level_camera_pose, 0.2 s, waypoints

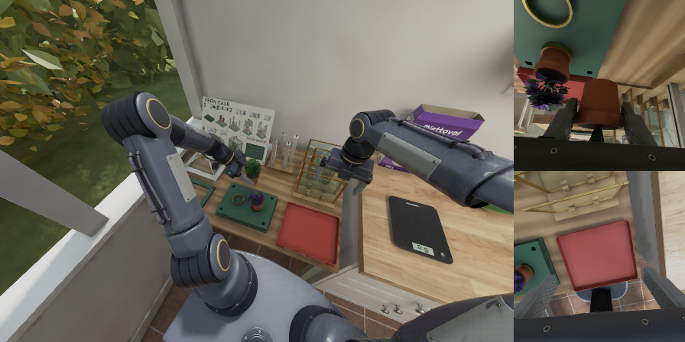R 258 456 320, 0 100 0, 88 0 -48, 110. L -20 593 455, 70 70 -15, 22 0 98, 54. Base. Camera 740, 0 77 63, 100 0 0
R564614330500600500588500452110 L495648364570570485522500598054 B500500500

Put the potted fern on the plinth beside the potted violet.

L485648356568568474535500594045
